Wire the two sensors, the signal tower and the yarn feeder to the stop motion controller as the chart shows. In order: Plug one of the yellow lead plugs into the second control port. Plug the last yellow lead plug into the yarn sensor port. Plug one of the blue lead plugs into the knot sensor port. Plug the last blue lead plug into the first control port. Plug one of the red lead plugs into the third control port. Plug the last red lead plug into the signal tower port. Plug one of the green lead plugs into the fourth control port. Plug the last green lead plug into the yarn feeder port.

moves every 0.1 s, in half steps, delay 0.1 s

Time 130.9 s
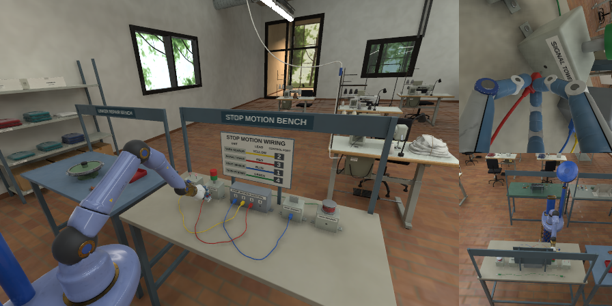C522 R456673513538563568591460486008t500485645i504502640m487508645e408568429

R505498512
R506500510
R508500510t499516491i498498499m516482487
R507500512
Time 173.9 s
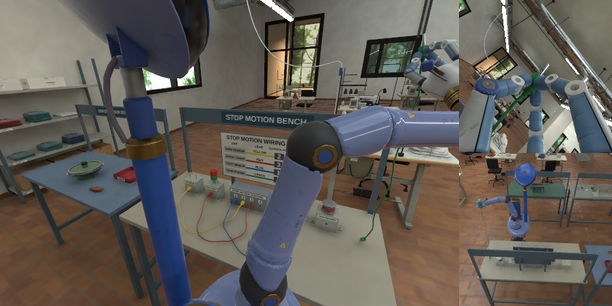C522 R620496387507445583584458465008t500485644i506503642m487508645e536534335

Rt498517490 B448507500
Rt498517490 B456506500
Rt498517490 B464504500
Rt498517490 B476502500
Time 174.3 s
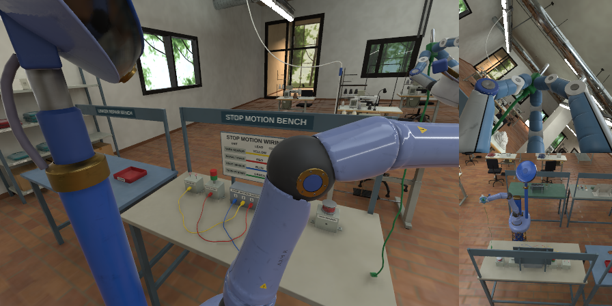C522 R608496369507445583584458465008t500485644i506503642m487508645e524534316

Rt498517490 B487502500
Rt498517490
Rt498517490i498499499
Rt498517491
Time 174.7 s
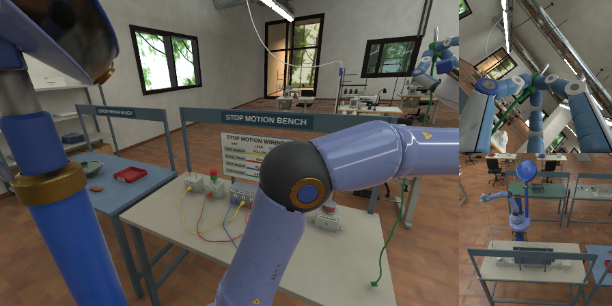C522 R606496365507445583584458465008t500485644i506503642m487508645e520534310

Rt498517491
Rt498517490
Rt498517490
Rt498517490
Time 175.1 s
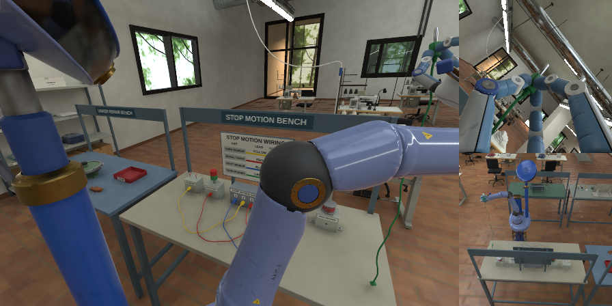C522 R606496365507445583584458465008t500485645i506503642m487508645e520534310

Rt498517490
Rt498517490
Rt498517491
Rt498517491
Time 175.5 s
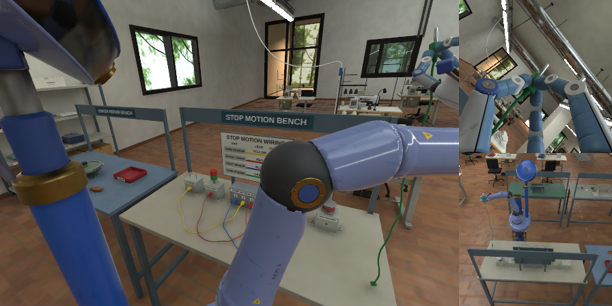C522 R606496365507445583584458465008t500485644i506503642m487508645e520534310

R496500507502498500500t498517491
R490500516502494500500t498517491
R478502532504486499500t498517491
R468502548508478500500t498517491m517480485
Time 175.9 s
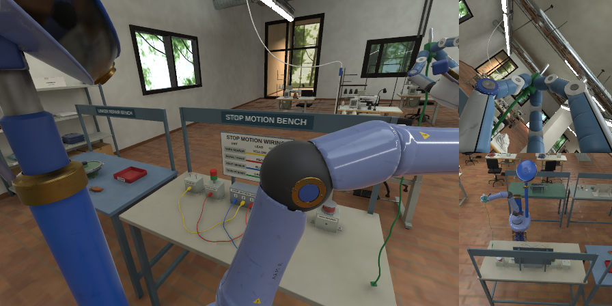C522 R604496368504444583585459468008t500485645i506503642m487508645e520534310

R457504564510474500500t498517490
R449506574510472500500t498517490
R446508577510470500500t498517490
R444510577508472502500t498517491
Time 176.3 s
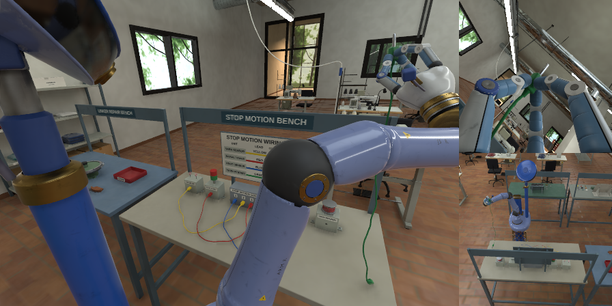C522 R594497381489438577590461482008t500485645i505503642m487508645e522535313

R444512575506478501500t498517491
R441512572504480501500t498517491
R441514570504486501500t498517491
R442518568502490500500t498517491
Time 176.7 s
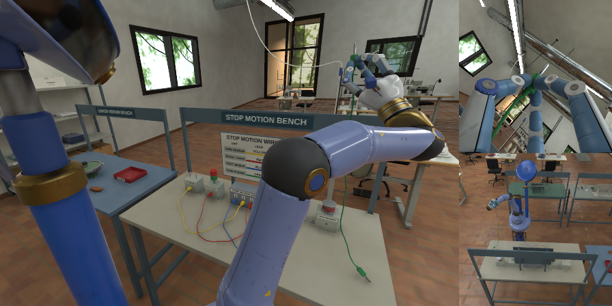C522 R581499397477434572593463495008t500485645i505503642m487508645e522535317

R440518567t498517491
R440522566t498517490
R439526563t498519489i496497497m520478482
R439530563497500497500t498518490i497498498m519479484
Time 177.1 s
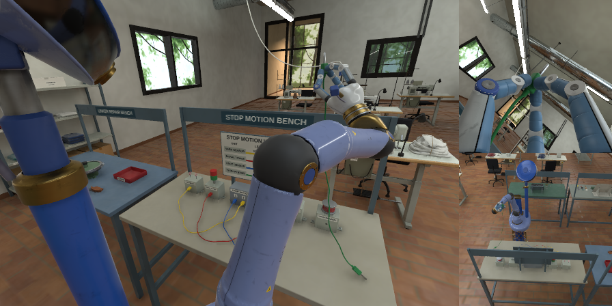C522 R568504412475433570593463498008t500485645i505503642m487508645e519535320

R439536561495502497500t498518489
R440540559494502499500t498519489i497498498m520478482
R441544555492502498500t498522487i494496496m523477479
R443548554492502498500t498524485i491495494m525476476
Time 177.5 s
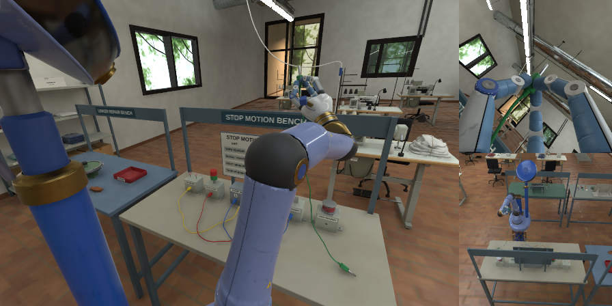C522 R555512425475435572592462498008t500485645i505502641m487508645e516534322

R445554548492504498500t498524485
R446558542490504498500t498520488i495497497m522477480
R448564534489506495500t498517490i499499499m518478483
R453570530487508495500t498520488i496498498m522477480
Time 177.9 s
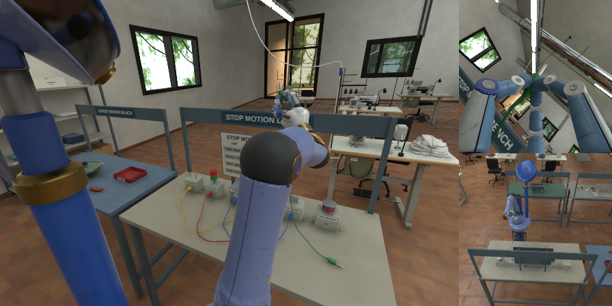C522 R543524435477440577592460497007t500485645i504502641m487508645e514534324

R457576524484510496500t498520488i499499499m520477481
R460580521483510496500t498522487i496498498m523476479
R465580518481512495500t498524485i493496496m526475475
R469582517478514497500t498523485i494496496m525475476
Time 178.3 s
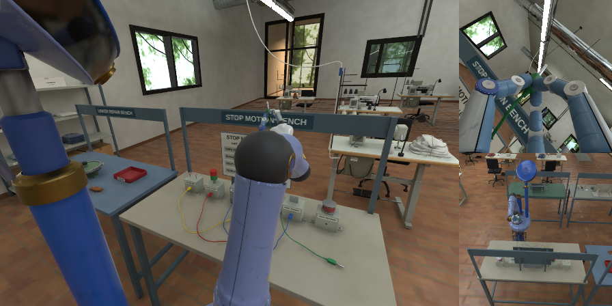C522 R534542440481450584590457494007t500486645i504502641m487508645e512534324

R470584513478514497500t498522486m523476477
R472584512478516497500t498521487i494497496m523476478
R474586512476516498500t498521487m523475478
R475586510474516498500t498522486m524475477
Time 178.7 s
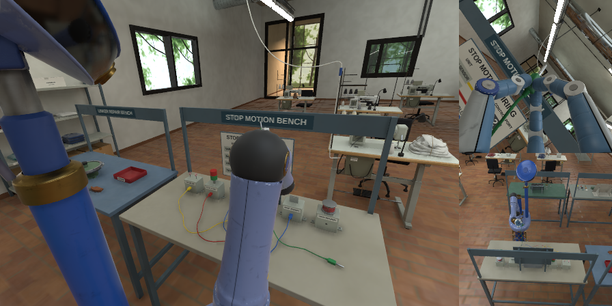C522 R528561444491464593588453491007t500486644i504502641m487508645e510534325

R477586511473518500500t498522486i495497497
R479586509475518500500t498522486m523475477
R481586510475516500500t498522486m523475478
R482586508473516501500t498522486i496498497
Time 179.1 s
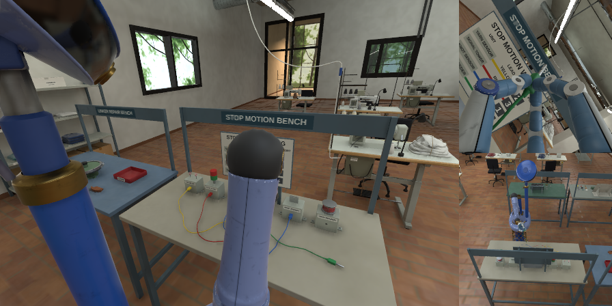C522 R523580446503482598586451489007t500486644i504502641m487508645e509534327

R484588506472516503500t498522486
R484588506474516504500t498522486
R486590507474516504500t498522487i496498498
R488588507474516504500t498522487
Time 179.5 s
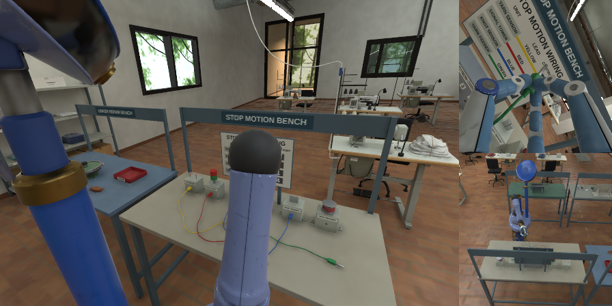C522 R520600448515501599586450488007t500486644i504502641m487508645e509536333

R490590508472516505500t498522487
R490592508471516507500t498522486
R492592508471516509500t498522486
R494592509471514509500t498522486
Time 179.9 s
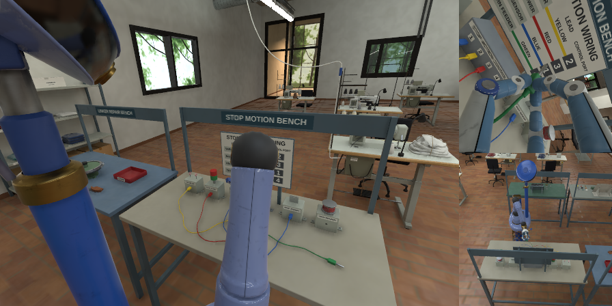C522 R518621449526521594587451488007t500486644i504502641m487508645e510540342

R496592509471514509500t498522486
R498590510473514510500t498522486i497498498
R498590510475512508500t498522486
R499590512477512509500t498522486
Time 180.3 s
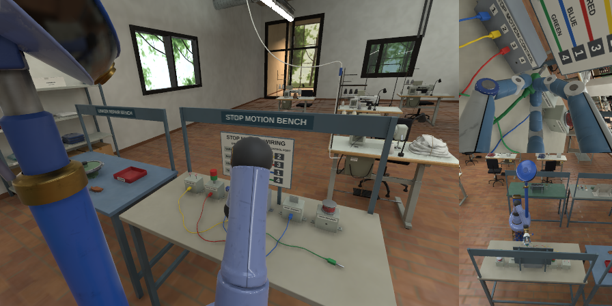C522 R518641451533542585588455488007t500486644i504502641m487508645e510546354

R504588516482512508500t498522486m523475477
R507586520484510508500t498522486e511552554
R512576526486508507500t498521487
R514564526490508506500t498521487i497498499
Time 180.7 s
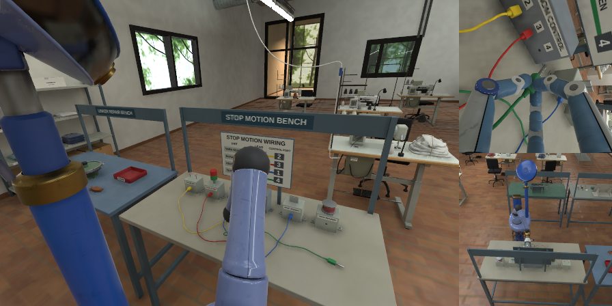C522 R519661455537555575590458487007t500486644i504502641m487508645e510556366

R509546521493506502500t498522487
R506528516t498522486
R504512507500500502500t498521487i498499499m522475478
Rt498515492i503502502m516480486
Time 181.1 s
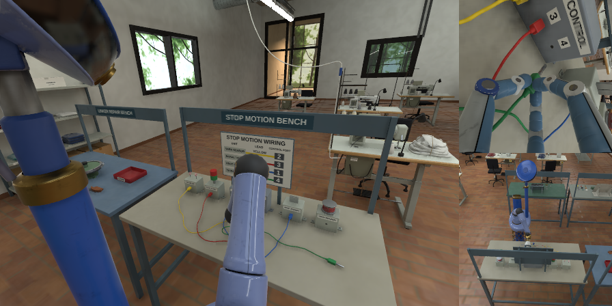C522 R521670459538559571590459485007t500486644i504502641m487508645e511564373

R500498500t498515492
Rt498517490m518479484
Rt498517490i500499500
Rt499512494i493496495m514485490
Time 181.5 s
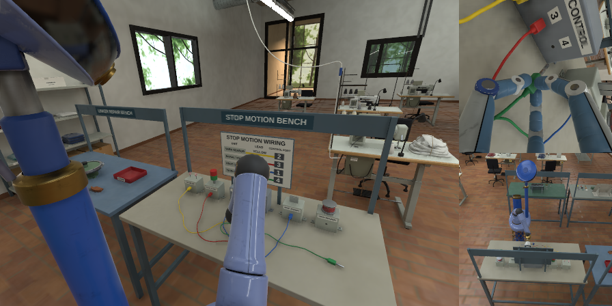C522 R521671459538559572590460485009t500485645i506503643m487508645e512564373

R500500502t499510495i495498496m512487492
R500500506t499510495i500501499m510486492
R503502511498500500500t499513493i499500499m514484489
R507504520496500501500t499515492i496498498m517482487
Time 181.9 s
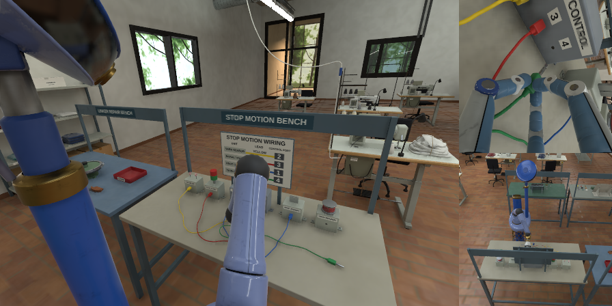C522 R521671460538559571590460485008t500485645i504502640m486509645e512565374

R509506529495500503500t499513493i498499499m514483488
R509508531495500503500t499515492i497497498m516482487
R509506529495500503500t499517491i496497497m518481485
R505504520t499516491i497497498m517482486
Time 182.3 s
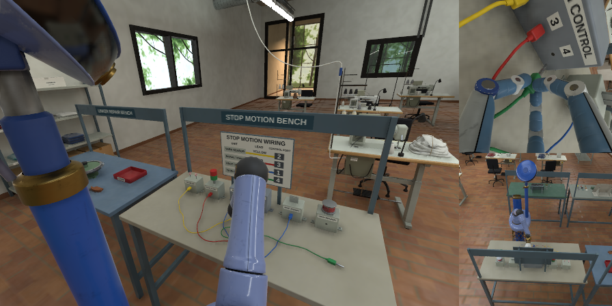C522 R523672466537562569591461487007t500485645i504502640m487508645e511567376

R503502511498500500500t499516491
Rt499516491
Rt499516491i498498499
R500500500t499516491m517481486
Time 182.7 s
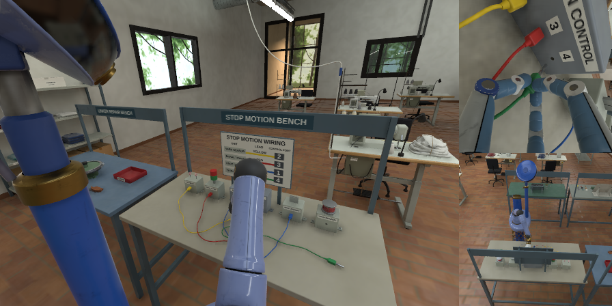C522 R524673469537563568591461487007t500485645i503502640m487508645e511569377

Rt499516491
Rt499517491
R501498502t499517491m517481485
R504498507502500500500t499517490i499498499
R505498512504502499500t499517490
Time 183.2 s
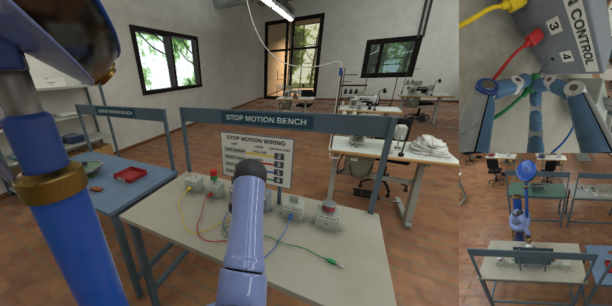C522 R524673469537563568591461487007t500485645i503501640m487508645e511569377

R505496512t499517490
R504498509502502499500t499517490
R504500509t498517490i500499500
R504500509t498517490
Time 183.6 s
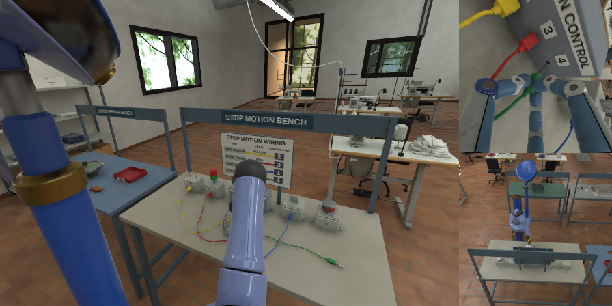C522 R525672471538561569591460485007t500485645i503501640m487508645e511570378

R506500510t498517490
R506500510t498517490
R507498512t498517490
R505498512t498517490i500499500m518480485
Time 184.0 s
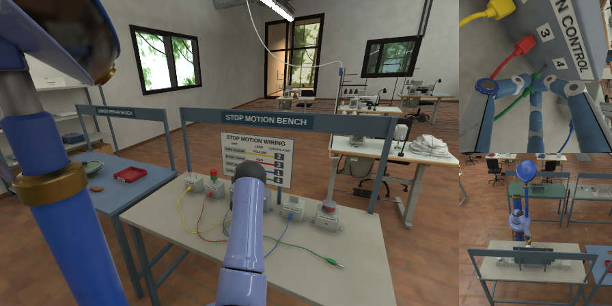C522 R526673474539561569590460485007t500485645i504502640m487508645e511572379

R505500512t498516491i501499501m517480486
R507502514t499510495i505502503m511486492
R507500514t499510495
R509500515t499513494i493498495m516486489
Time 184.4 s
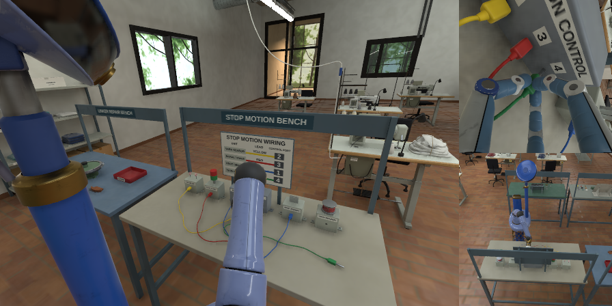C522 R527673476538561569591460485008t500485645i505501642m486508645e511573379

R509500515t499516492i488495491m520485486
Rt499518490i486493489m523484483
Rt499520489i491495494m525483482
Rt499522487i490494493m528482479
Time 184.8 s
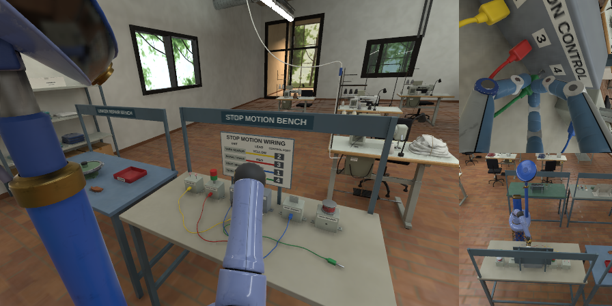C522 R527673476538562569591460485006t500485645i501500638m484506645e511573380

Rt499523486
Rt499515492i494496496m519488488
R506502508t500504499i499499499m505497498
R505502505t500499500i501500500m499500500
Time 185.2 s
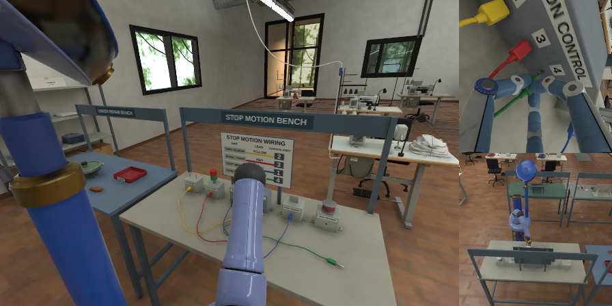C522 R527673476538562569591460485006t500485645i501500638m484506645e511573380

R505502505t500498500i502501500m499500500
R500502500m499500500
R497498495t500499500
R496498491
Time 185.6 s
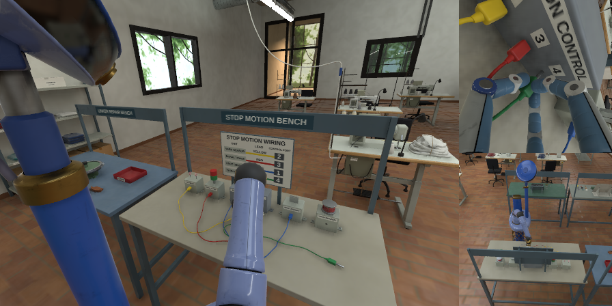C522 R527673477539561569590460485011t500482645i503501638m482509645e511574380

R494500484m500498499
R490502475500498500500
R488506472500496500500m501498499
R489508477
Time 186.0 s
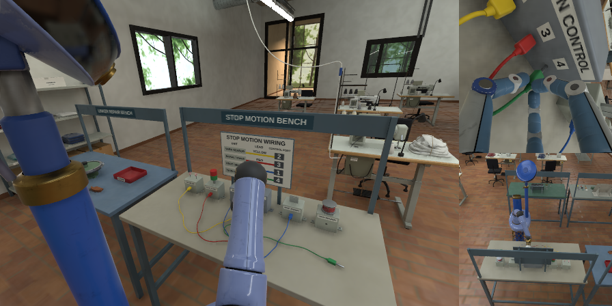C522 R526673473538561570591460486011t500482645i503501638m482507645e511572379

R495504488t500499501i508505505m501501501
Rt500498501i512507506m500503501
Rt500497501i512508506m499503501
Ri509506504m499502501
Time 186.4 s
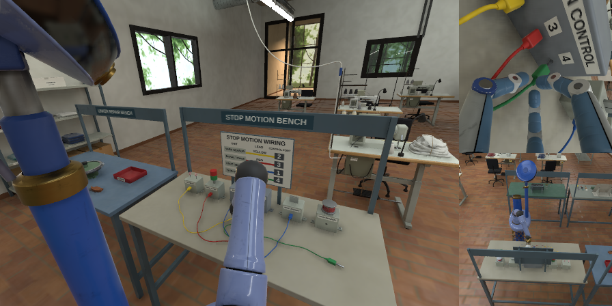C522 R525674470537561570591460486018t500481646i511506643m483509645e512571378

Rt500509502m507497501
Rt500509502
Rt500511500
Rm507496500
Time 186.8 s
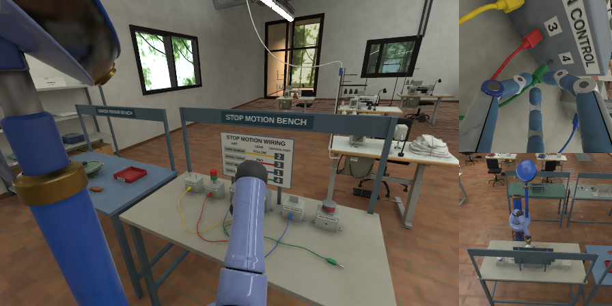C522 R525674470537561570591460486015t500487648i517510646m488507647e512571378

hold
Rt500503499m507496499
R500500500t500505498m508494498
Rt500507496m510493496
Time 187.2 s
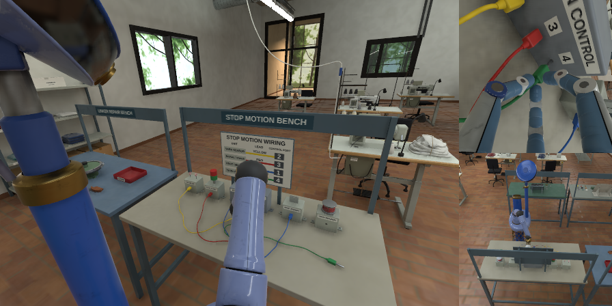C522 R525674470537561570591460486011t500490648i517510646m491506648e512571378

Rt500509495m511492494
Rt500511493m511492492
Rt500512493m509492493
Rt500513492m508492494
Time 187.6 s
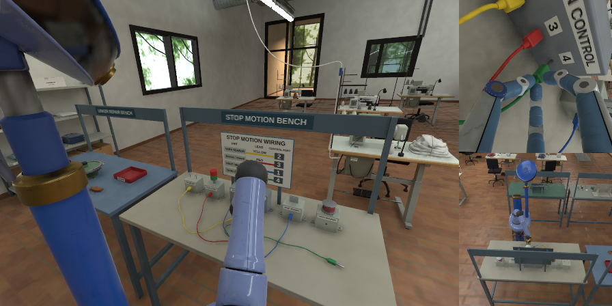C522 R525674470537561570591460486010t500491647i517510646m493506648e512571378

hold
hold
R504502501
R505502503
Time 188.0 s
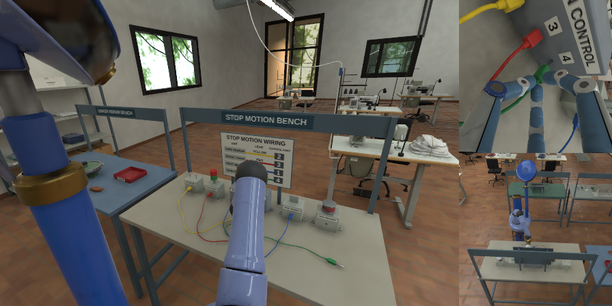C522 R525674470537561570591460486009t500492646i517510646m492507647e512571378

R506502508
R505500512
R507500514
R509498515
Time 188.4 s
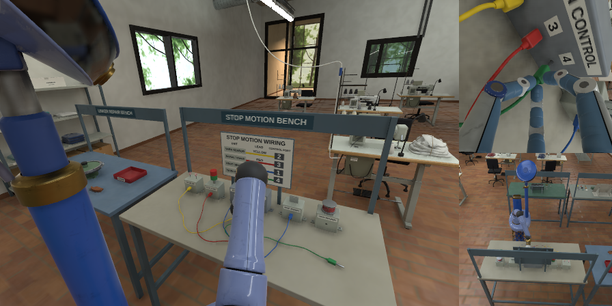C522 R525675472537561570591460486009t500492646i517510646m492507647e512572378

R509500513
R511498515t500500502m501496499
R510500517t500499503m502493498
R512500519m504491497
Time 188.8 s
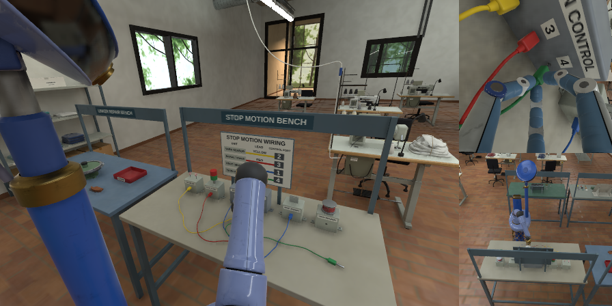C522 R526674473537561570591460486011t500490647i517510646m490506648e512572379

R510502519t500503500m508491495
R513504522t500506498m512491493
R515504524t500509495m513492493
R517504529
